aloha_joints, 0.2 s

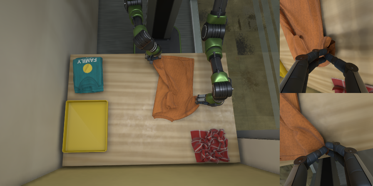R joints -8 -8 125 39 -100 119, 394 -107 40, 0 1 -100, -14 -99 -1, 0, tips 0 -6 142, 12 6 144, -12 7 144. L joints -3 35 71 -15 -96 -107, 681 160 65, -3 -40 -91, 33 86 -39, 0, tips 0 5 142, 12 -7 144, -12 -7 144. Torso joints 557. Base. Camera 859 -205 1093, -22 1 -97, 1 100 1
[-0.054, 0.612, 1.247, -0.259, -1.676, -1.875, 0.00, 0.000, 0.005, 0.142, 0.012, -0.007, 0.144, -0.012, -0.007, 0.144, -0.140, -0.147, 2.179, 0.684, -1.750, 2.077, 0.00, 0.000, -0.006, 0.142, 0.012, 0.006, 0.144, -0.012, 0.007, 0.144, 0.557, 0.000, 0.000, 0.000]

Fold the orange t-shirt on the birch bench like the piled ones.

[-0.054, 0.612, 1.247, -0.259, -1.676, -1.875, 0.00, 0.000, -0.010, 0.133, 0.012, 0.006, 0.138, -0.012, 0.006, 0.138, -0.158, -0.144, 2.197, 0.680, -1.756, 2.102, 0.00, 0.000, 0.008, 0.134, 0.012, -0.007, 0.138, -0.012, -0.005, 0.139, 0.557, 0.000, 0.000, 0.000]
